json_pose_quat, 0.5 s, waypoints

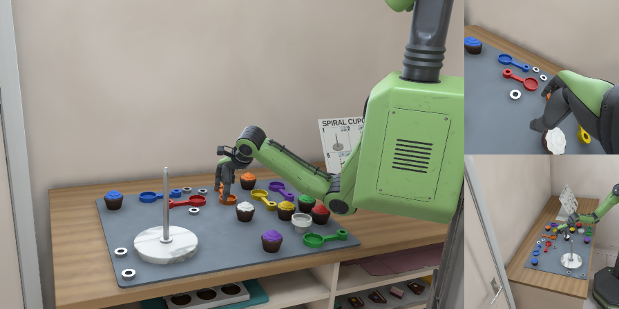R 527 -338 92, 12 11 -99, 60 -80 -1, 40, tips 15 9 125, 15 84 126, 6 43 74, -10 41 66. Base. Camera 96 874 671, 30 -89 -34, -94 -33 5
{"arm": {"position": [0.527, -0.338, 0.092], "rotation": [0.031, -0.946, -0.315, -0.076], "gripper": 0.040, "thumb": [0.015, 0.009, 0.125], "index": [0.015, 0.084, 0.126], "middle": [0.006, 0.043, 0.074], "ring": [-0.010, 0.041, 0.066]}, "base": [0.000, 0.000, 0.000]}

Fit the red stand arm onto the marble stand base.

{"arm": {"position": [0.638, -0.338, 0.073], "rotation": [0.055, -0.938, -0.303, -0.161], "gripper": 0.033, "thumb": [0.015, 0.011, 0.125], "index": [0.015, 0.081, 0.126], "ring": [-0.010, 0.040, 0.066]}}
